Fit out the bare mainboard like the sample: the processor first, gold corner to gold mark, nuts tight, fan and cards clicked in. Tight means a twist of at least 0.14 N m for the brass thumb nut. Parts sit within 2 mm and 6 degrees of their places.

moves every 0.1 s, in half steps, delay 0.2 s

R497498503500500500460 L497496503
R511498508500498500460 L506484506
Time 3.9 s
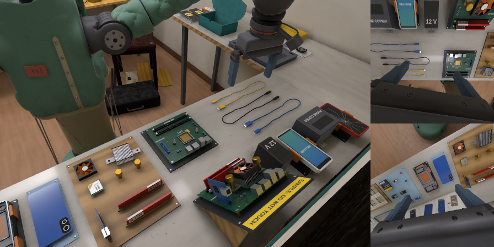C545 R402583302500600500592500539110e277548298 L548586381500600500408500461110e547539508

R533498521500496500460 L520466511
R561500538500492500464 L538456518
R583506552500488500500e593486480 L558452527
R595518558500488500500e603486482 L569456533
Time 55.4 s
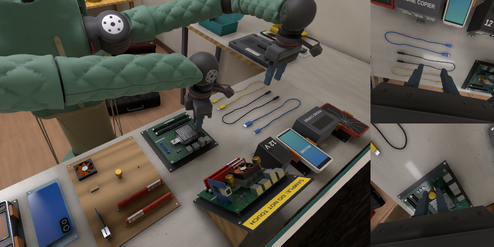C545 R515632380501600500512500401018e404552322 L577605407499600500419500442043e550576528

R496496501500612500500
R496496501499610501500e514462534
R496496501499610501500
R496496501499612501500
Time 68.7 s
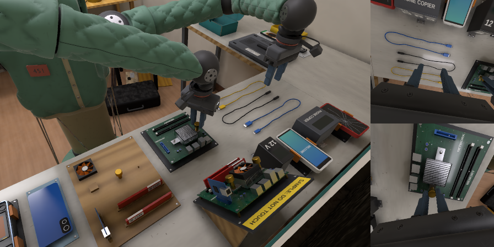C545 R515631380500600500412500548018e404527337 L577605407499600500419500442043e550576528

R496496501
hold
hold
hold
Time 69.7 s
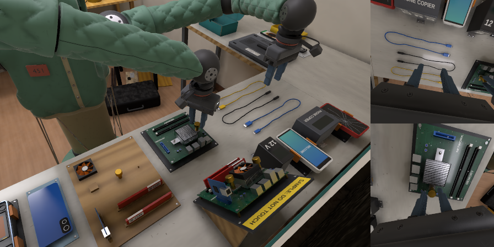C545 R515631380499600500413500549027e405526338 L577605407499600500419500442043e550576528

R434478456500424500507
R418490441501406499500
R417496439500402500500
R419498442500404500500
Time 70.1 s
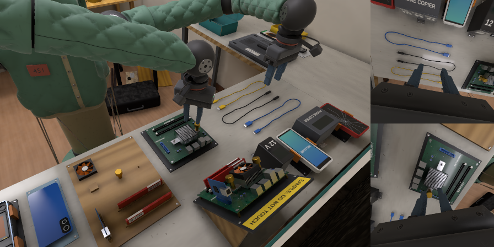C545 R508623375500600499402500522033e396525330 L577605408499600500419500442043e550576528

R419498445500404500500e432544432
R419498445500404500500e429544438
R422500445499406501500e431546442
R419502442499404501500e428550445
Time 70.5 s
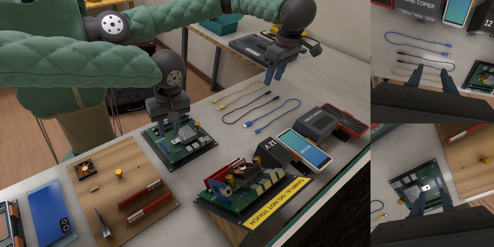C545 R490623361501600500414501450034e377533313 L577605407499600500419500442043e549576528

R419502442500404500500e424552446
R419506442500404500500e424554452
R422512445500408500500e429552460
R431520453499416501500
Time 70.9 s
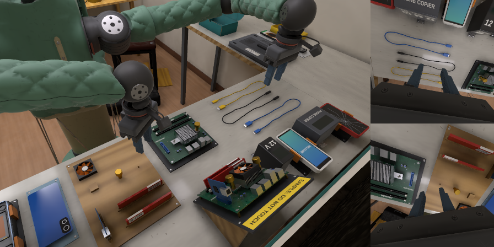C545 R473623348501600500469500405034e358542300 L577605407499600500419500442043e549576528

R443528460499428501500
R469530480501460501500
R489526494
R499516501
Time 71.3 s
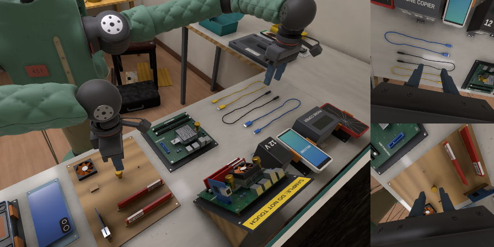C545 R458628337501600500532499405034e342552292 L577605407499600500419500442043e549576528

R499506501
R497500500
hold
hold
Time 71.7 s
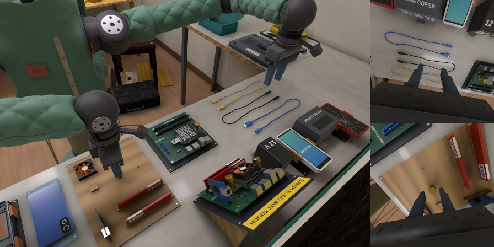C545 R457633336500600501537500407034e341555291 L577605407499600500419500442043e549576528

hold
hold
R499506501
R499516501
R497520503
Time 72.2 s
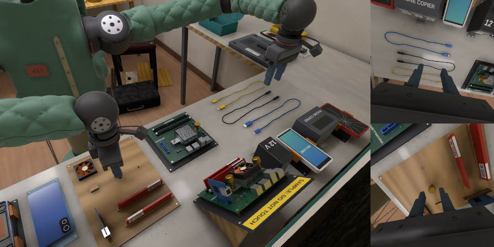C545 R457633336500600500536500407034e341555291 L577605407499600500419500442043e549576528

R497518503
R499514501
R497506500
hold
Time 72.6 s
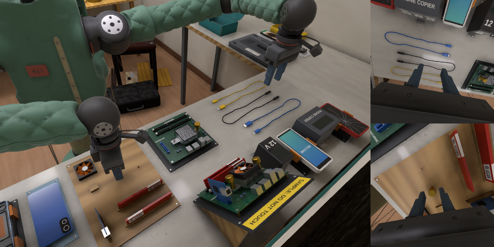C545 R457637336500600500536500407034e342557290 L577605407499600500419500442043e549576528

hold
R499498501499498499479
hold
R496498501500500500500
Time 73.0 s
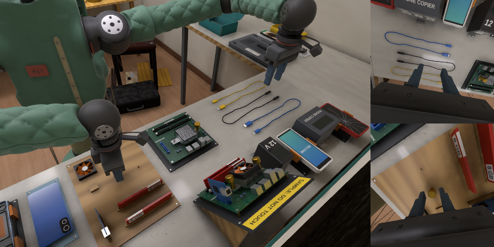C545 R457638336500600500536500407034e342558290 L577605407499600500419500442043e549576528

hold
hold
R499498501
R499498501500500500493
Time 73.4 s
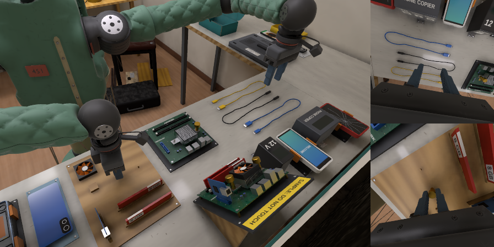C545 R457639336500600500537500407018e342558290 L577605407499600500419500442043e549576528

R499498501500500500504
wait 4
R497466500e506484506
R500438503500494500500
R516440516500462500500
R531456528500426500500
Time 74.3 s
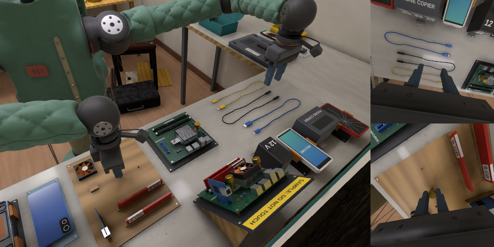C545 R457634336500600500538500407018e341556290 L577605407499600500419500442043e549576528

R540474534500408500500
R542484534500404500500e562522508
R544490535500404500500e564524510
R542492537500404500500e564528510
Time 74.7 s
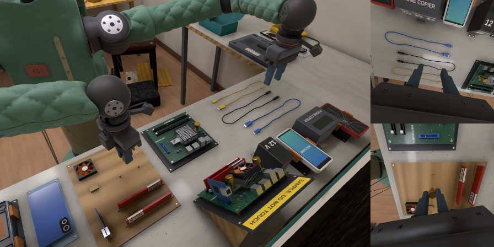C545 R465626342500600500581500441018e348556292 L577605407499600500419500442043e549576528

R542492537501402499500e561532510
R542494537500404497500e561530513
R541496535499406499500
R541496535500404500500
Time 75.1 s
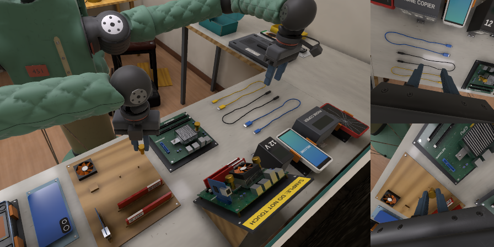C545 R475625350500600501599500511018e360560294 L577605407499600500419500442043e549576528

R542496534500406500500
R544496535500404500500
R544498535500402500500e564524524
R541500535501404499500e558522524
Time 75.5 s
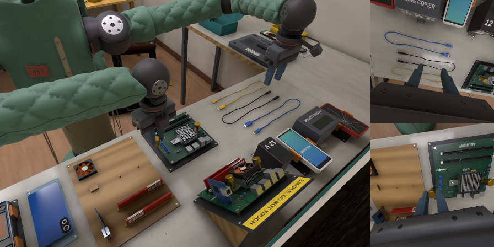C545 R485625357499600500567500574018e372566297 L577605407499600500419500442043e549576528

R540500534500408497500
R535504533499418499500
R521506518500450500500
R504508507
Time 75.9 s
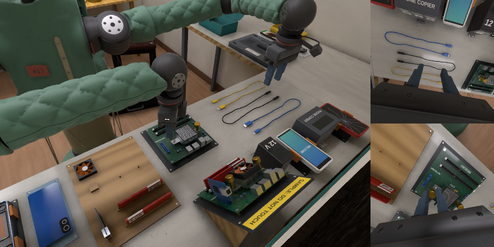C545 R494625365500600500503500600018e383570302 L577605407499600500419500442043e549576528

R497504500
R496502501
hold
R497500500
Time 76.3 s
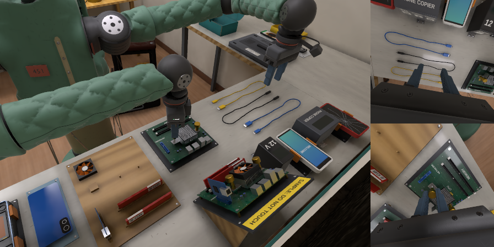C545 R496627366499600501488499599018e386572303 L577605407499600500419500442043e550576528

hold
hold
hold
R499500501
R499502501
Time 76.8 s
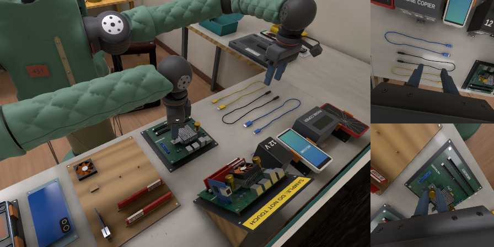C545 R496628366499600501488499599018e386573303 L577605407499600500419500442043e549576528

R499504501
R497504500
R496506501
R496506501
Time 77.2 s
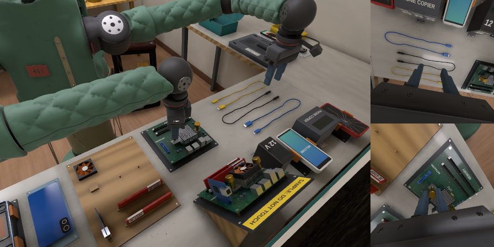C545 R496629366499600501488499599018e386573303 L577605407499600500419500442043e549576528

R499506501
R499504501
hold
hold
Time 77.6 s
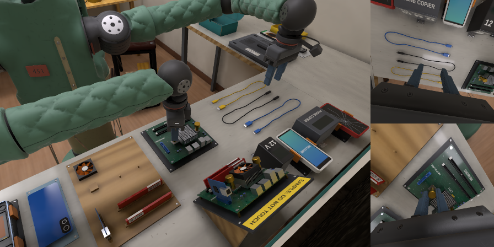C545 R496631366499600500488499599018e386574303 L577605407499600500419500442043e550576528

R499500501499544499500
R499500501499590499500
R499500501500606500500
R499500501500606500500
R499500501500608500500e508482508
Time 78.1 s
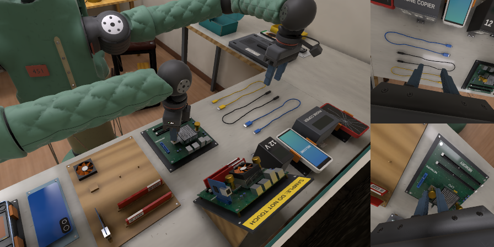C545 R496631366500600500522500598018e386573303 L577605407499600500419500442043e550576528

R499500501500608500500
R499500501500608500500
R499500501500608500500
R499500501500606500500
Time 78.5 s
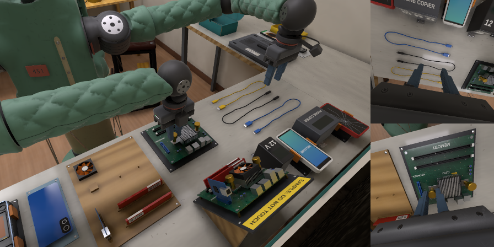C545 R496631366500600501585500552018e386568304 L577605407499600500419500442043e550576528

R499500501500608500500
R499500501500608500500e510474513
R499500501500610500500
R499500501499610501500
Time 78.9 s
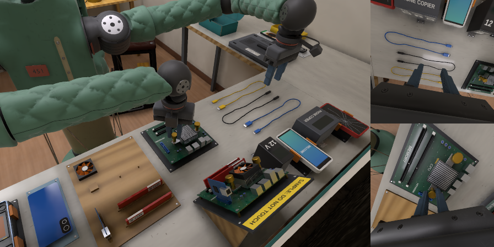C545 R496631366500600501597500474018e386563305 L577605407499600500419500442043e550576528

R499500501499612501500
R499500501500612500500
R499500501499614499500
R499500501499612499500e513464521
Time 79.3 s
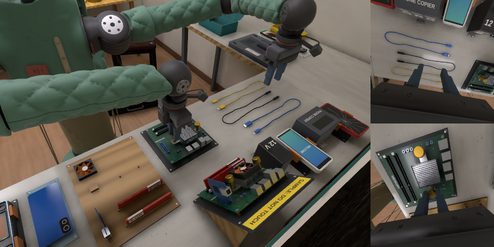C545 R496631366500600500546500411018e386556307 L577605407499600500419500442043e550576528

R499500501500612500500
R499500501500610500500
R499500501500612500500
R499500501500612500500
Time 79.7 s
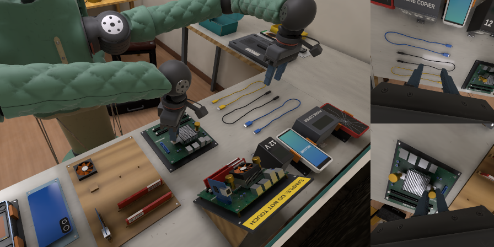C545 R496631366500600500453500412018e386545311 L577605407499600500419500442043e550576528

R499500501499610501500e517458531
R499500501499610501500
R499500501497614500500
R499500501499614499500
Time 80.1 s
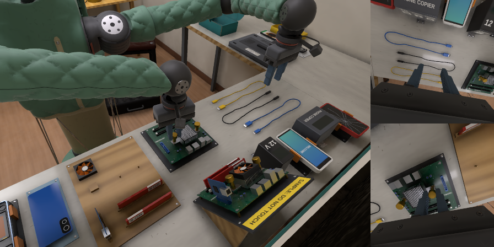C545 R496631366500600500406500466018e386537315 L577605407499600500419500442043e550576528

R499500501500594500510
R499500501500548500508
R499500501500514500500
hold
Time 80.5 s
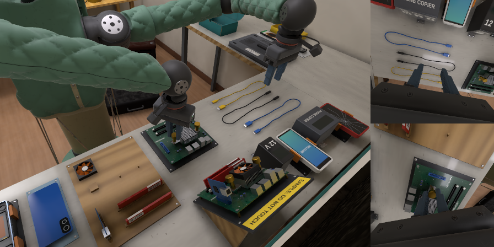C545 R496631366499600500412499548018e387526323 L577605407499600500419500442043e550576528

R496496501499478499500
R496496501499430499500
R496498501500396500500
R497500500500388500500
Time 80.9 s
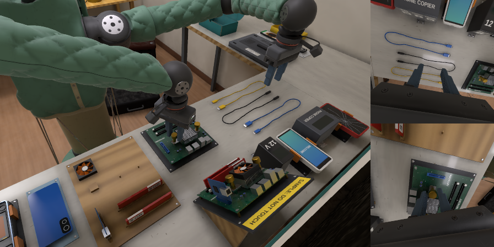C545 R496632366500600500410500544026e387527323 L577605407499600500419500442043e550576528

R499498501500388500500
R497498503500390500500
R497498503500390500500e508552480
R499496501500386500500
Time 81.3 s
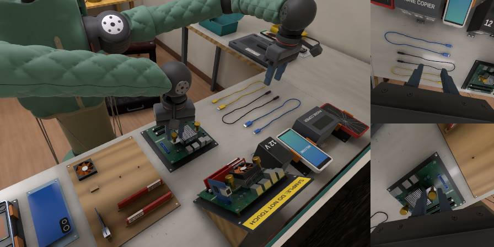C545 R496632366500600500407500464026e386538315 L577605407499600500419500442043e550576528

R499496501500390500500
R497498500501392499500
R497498500501388499500
R497498500500388500500e510544490
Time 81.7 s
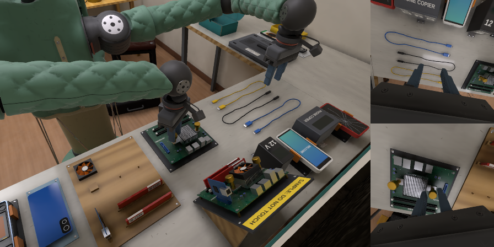C545 R496632366500600500464500407026e386548310 L577605407499600500419500442043e549576528

R497498503500390500500
R497496503499386499500
R497498503500386500500
R497498500500390500500
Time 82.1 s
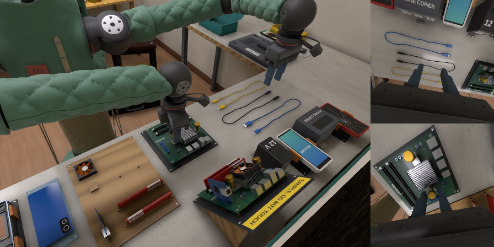C545 R496632366500600500546500411026e386556307 L577605407499600500419500442043e549576528

R499498501500394500500e513534499
R499496501500392500500
R497496503500396500500
R496498501500394500500
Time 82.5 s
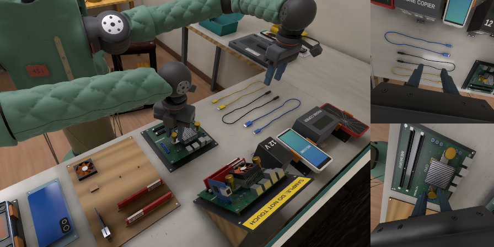C545 R496632366500600500597500476026e386564305 L577605407499600500419500442043e549576528

R497498500500394500500
R497498500500394500500e510524501
R499496501500392500500
R497496503500394500500
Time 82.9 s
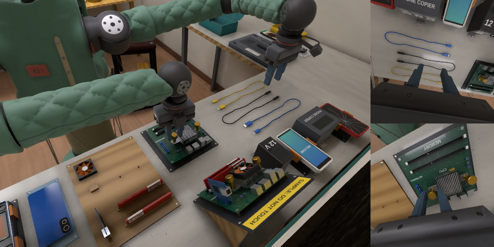C545 R496632366500600500585500553026e386570304 L577605407499600500419500442043e549576528

R496498501500396500500
R497498500500394500484
R499496501500430500500
R499496501500474500500
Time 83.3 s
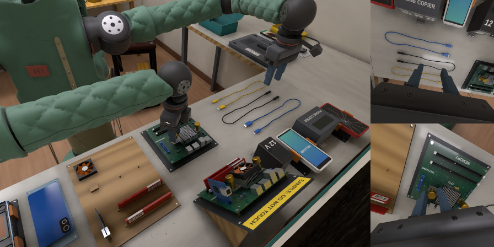C545 R496632366499600500519500598026e386574303 L577605407499600500419500442043e550576528

hold
R496498501500504500500
R496498501500538500500
R496498501500580500500e510490507
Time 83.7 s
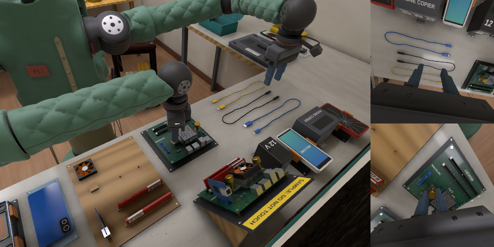C545 R496632366499600500488500599018e387575303 L577605407499600500419500442043e549576528

R497498503500602500500
R497498503500606500500
R497498503500608500500
R497496503500606500500
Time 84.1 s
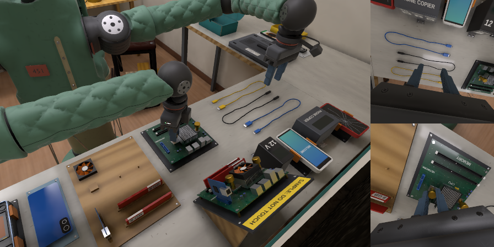C545 R496632366500600500536500593018e386573303 L577605407499600500419500442043e549576528

R497496503500604500500e510480510
R497496503500606500500
R497494503500608500500
R497494503500606500500
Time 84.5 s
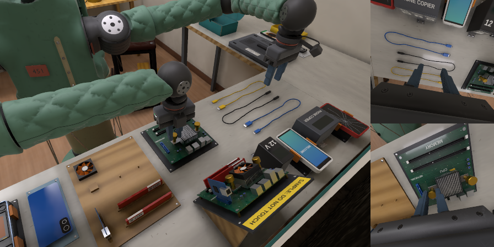C545 R496632366500600501592500538018e386568304 L577605407499600500419500442043e549576528

R497492503500604500500
R497490503500610500500e511470514
R500490503500608500500e510466516
R500488503500612500500
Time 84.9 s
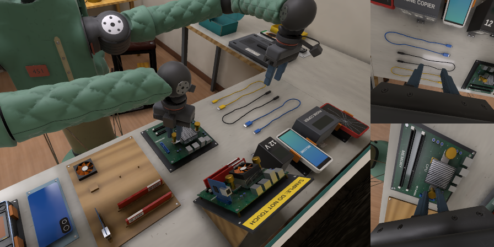C545 R496632366500600500591500458018e385563305 L577605407499600500419500442043e549576528

R500488503500612500500
R499488501500610500500
R499488501500612500500
R499486501500614500500e511460523
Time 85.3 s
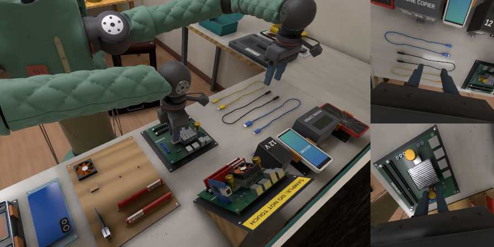C545 R496632366500600500529500404018e385555307 L577605407499600500419500442043e549576528

R499486501500610500500
R499486501499610499500
R499486501499614499500
R499486501500610500500
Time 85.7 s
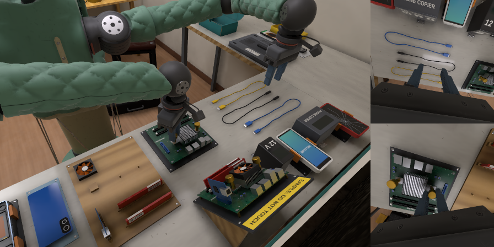C545 R496632366500600500448500414018e386546311 L577605407499600500419500442043e549576528

R499486501500610500500
R499486501499614501500e518450538
R499486501499614501500
R497486500497602500500
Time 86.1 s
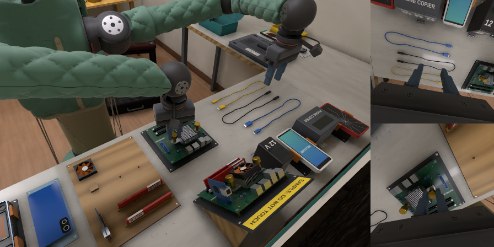C545 R496632366500600500401500483018e386536316 L577605407499600500419500442043e549576528

R497486500499558499500
R497486500500518500500
hold
hold
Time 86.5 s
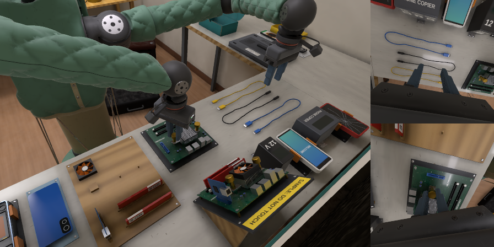C545 R496632366500600500413500550018e387526323 L577605407499600500419500442043e549576528

R497486500500500500510
R497486500500500500509
hold
hold
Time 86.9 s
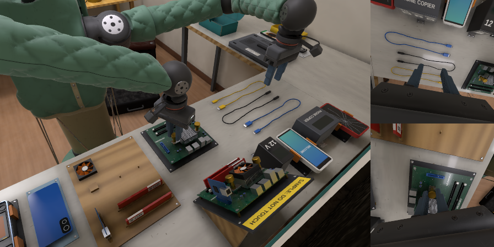C545 R496632366500600500413500550018e387526323 L577605407499600500419500442043e549576528

R497500503500484500500
R499508501500440500500
R499508501500400500500
R497504500500388500500
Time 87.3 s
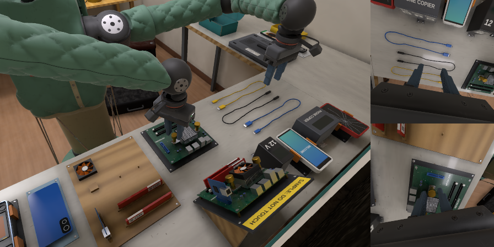C545 R496630366500600500409500540027e387526323 L577605407500600500419500442043e549576528

R497498500500390500500
R496498501500388500500
R497498503500390500500
R497498503500388500500
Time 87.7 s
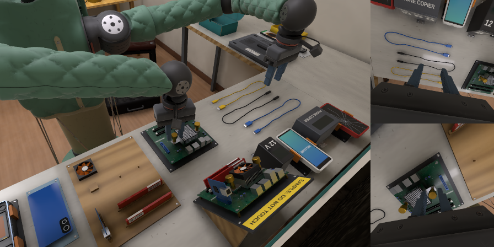C545 R496632366500600500409500459027e386538315 L577605407499600500419500442043e550576528

R499498501500388500500e507550484
R497498500500388500500
R497496500500390500500
R496496501501386499500
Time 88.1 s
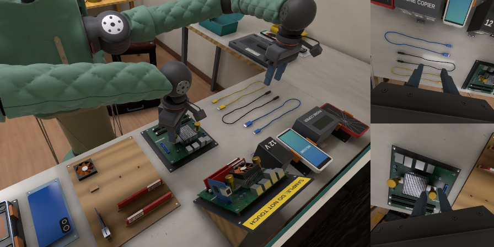C545 R496632366500600500470500405027e386548310 L577605407499600500419500442043e549576528

R497496503501390499500e507540490
R499498501500388500500
R500498503500390500500
R497498503500392500500
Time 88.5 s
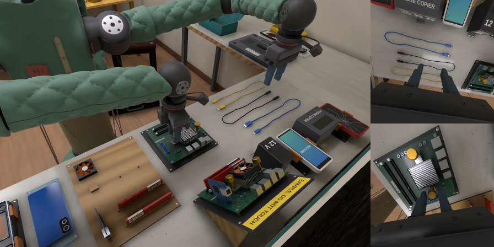C545 R496632366500600500553500415027e385556307 L577605407499600500419500442043e550576528

R497496500500392500500
R497496500500394500500
R496498501500396500500e510530499
R496496501500396500500
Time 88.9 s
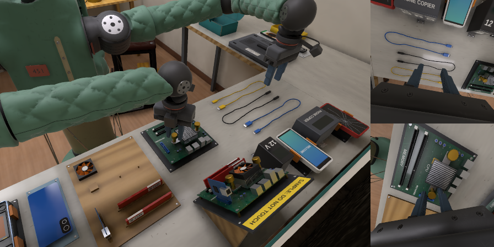C545 R496632366500600500598500482027e386564305 L577605407499600500419500442043e549576528

R499496501500396500500
R499498501500396500500
R499498501501392499500
R497498500501394499500e511522503
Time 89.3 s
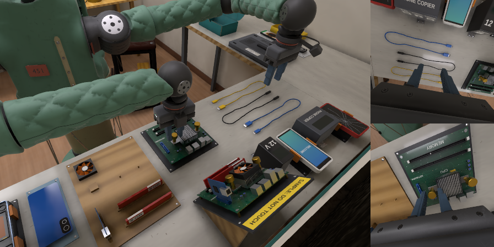C545 R496632366499600500581500558027e386569304 L577605407499600500419500442043e549576528

R496498501500394500500
R496494501499394499483
R499496501499424499500
R499498501500466500500
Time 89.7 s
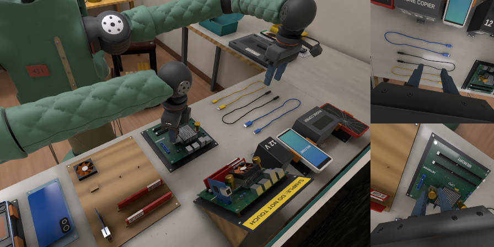C545 R496632366499600501513500599027e386573303 L577605407499600500419500442043e549576528

R499498501
hold
R499498501500530500500
R499498501500574500500
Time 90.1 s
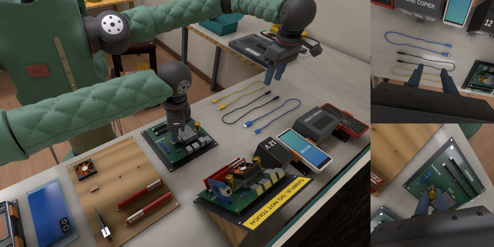C545 R496632366500600500488500599018e387575303 L577605407499600500419500442043e549576528

R499498501500600500500
R499498501500606500500
R499498501500606500500e508482508
R499498501500608500500
